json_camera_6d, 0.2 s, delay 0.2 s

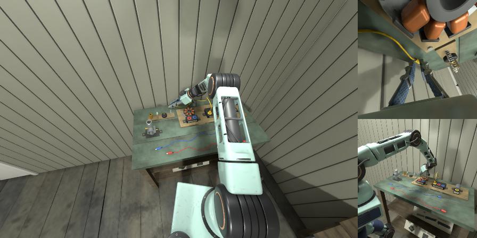R -53 -111 940, -71 32 62, -20 75 -63, 17. Base. Camera 683, 0 -64 -77
{"arm": {"position": [-0.053, -0.111, 0.940], "rotation": [0.670, 0.575, 0.470, -0.204, 0.751, -0.628], "gripper": 0.017}, "base": [0.000, 0.000, 0.000]}

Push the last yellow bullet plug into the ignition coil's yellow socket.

{"arm": {"position": [-0.053, -0.111, 0.940], "rotation": [0.670, 0.575, 0.470, -0.204, 0.751, -0.628], "gripper": 0.000}, "base": [0.000, 0.000, 0.000]}
